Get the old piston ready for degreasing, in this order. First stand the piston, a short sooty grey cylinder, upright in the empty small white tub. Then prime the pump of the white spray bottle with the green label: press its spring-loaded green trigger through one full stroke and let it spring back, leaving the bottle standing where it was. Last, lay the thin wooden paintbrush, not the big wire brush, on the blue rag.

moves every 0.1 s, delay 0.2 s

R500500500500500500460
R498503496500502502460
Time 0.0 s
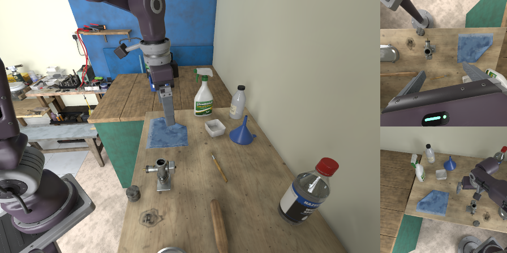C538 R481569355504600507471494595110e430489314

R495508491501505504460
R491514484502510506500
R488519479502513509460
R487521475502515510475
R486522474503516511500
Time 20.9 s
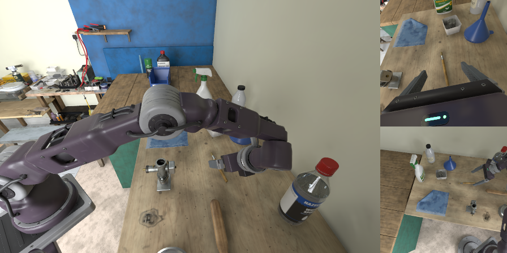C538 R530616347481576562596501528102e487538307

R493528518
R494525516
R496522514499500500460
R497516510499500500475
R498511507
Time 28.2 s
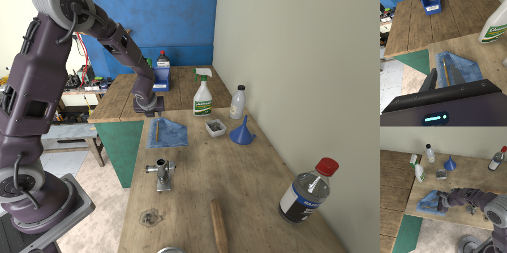C538 R458606406493577564599500512040e445503337

done
